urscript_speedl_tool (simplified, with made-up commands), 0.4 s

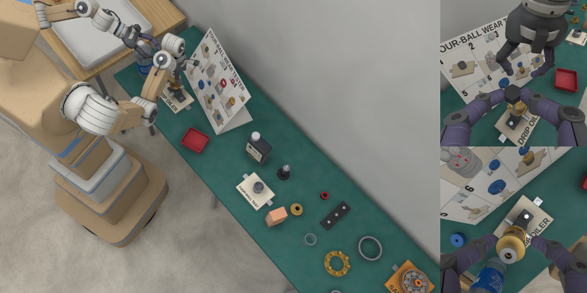R -116 1325 904, 7 99 13, -25 15 -96, 41, tips 0 -29 146, 0 28 147. L -214 1236 947, 80 58 -17, -21 0 -98, 13, tips 0 14 146, 0 -16 146. Base. Camera 2274, 3 92 40, 100 -3 0

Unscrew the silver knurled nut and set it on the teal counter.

right: speedl(in_tool([-0.094, -0.017, 0.042, -0.33, 0.06, 1.57]), a=5)
right: rq_move(172)
right: set_thumb([0.000, 0.000, 0.000])
right: set_index([0.000, 0.000, 0.000])
left: speedl(in_tool([-0.106, -0.027, -0.201, 0.15, 0.01, -0.12]), a=5)
left: rq_move(255)
left: set_thumb([0.000, 0.000, 0.000])
left: set_index([0.000, 0.000, 0.000])
set_base([0.000, 0.000, 0.000])
